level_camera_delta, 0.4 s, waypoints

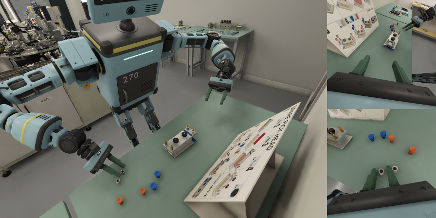R -224 545 341, 71 68 -18, -25 0 -97, 28. L 219 450 643, -46 50 -73, -85 0 53, 64. Base. Camera 1424, -5 60 80, 100 9 0

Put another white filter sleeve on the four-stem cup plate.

R505509499 L500499500
